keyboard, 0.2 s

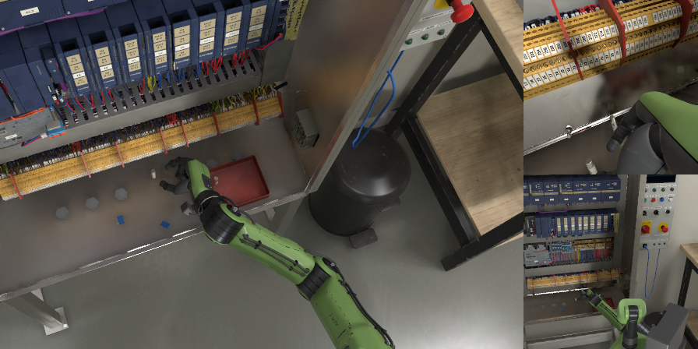R -71 1353 513, -73 64 22, 23 -7 97, 15, tips 15 26 124, 15 68 126, 6 43 74, -10 40 66. Camera 1406, 10 93 36, 99 -11 0

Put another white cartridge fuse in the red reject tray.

> a6 f3 w4 x1 thumb 0 1 0
